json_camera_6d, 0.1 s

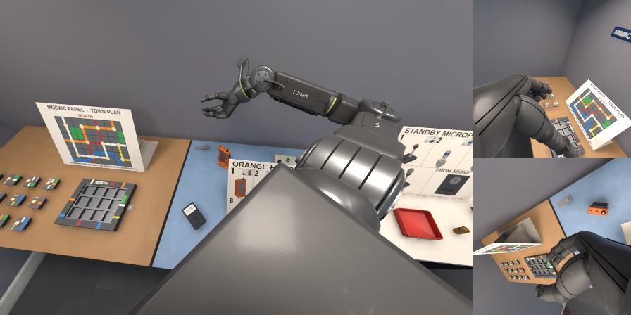R -103 -168 547, -98 16 -11, -5 37 93, 40, tips 13 13 104, 20 66 105, 5 65 105, -9 34 55, -17 33 50. L -474 140 139, 13 -34 93, 99 10 -10, 81, tips 13 10 103, 18 -89 104, 3 -89 105, -11 -90 102, -24 -88 86. Base. Head -45 57. Camera 738, 0 -54 -84
{"right": {"position": [-0.103, -0.168, 0.547], "rotation": [-0.193, -0.916, 0.352, -0.046, 0.366, 0.929], "gripper": 0.040, "thumb": [0.013, 0.013, 0.104], "index": [0.020, 0.066, 0.105], "middle": [0.005, 0.065, 0.105], "ring": [-0.009, 0.034, 0.055], "little": [-0.017, 0.033, 0.050]}, "left": {"position": [-0.474, 0.140, 0.139], "rotation": [0.057, -0.935, -0.349, 0.990, 0.097, -0.098], "gripper": 0.081, "thumb": [0.013, 0.010, 0.103], "index": [0.018, -0.089, 0.104], "middle": [0.003, -0.089, 0.105], "ring": [-0.011, -0.090, 0.102], "little": [-0.024, -0.088, 0.086]}, "base": [0.000, 0.000, 0.000], "head": [-0.791, 0.995]}

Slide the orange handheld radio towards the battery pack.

{"right": {"position": [-0.095, -0.145, 0.574], "rotation": [-0.072, -0.778, 0.624, 0.101, 0.617, 0.781], "gripper": 0.040, "thumb": [0.013, 0.013, 0.104], "index": [0.020, 0.066, 0.105], "middle": [0.005, 0.066, 0.106], "ring": [-0.009, 0.034, 0.055], "little": [-0.017, 0.033, 0.050]}, "left": {"position": [-0.474, 0.140, 0.139], "rotation": [0.057, -0.935, -0.350, 0.990, 0.097, -0.098], "gripper": 0.081, "thumb": [0.013, 0.010, 0.103], "index": [0.018, -0.089, 0.104], "middle": [0.003, -0.089, 0.105], "ring": [-0.011, -0.090, 0.102], "little": [-0.024, -0.088, 0.086]}, "base": [0.000, 0.000, 0.000], "head": [-0.788, 0.994]}
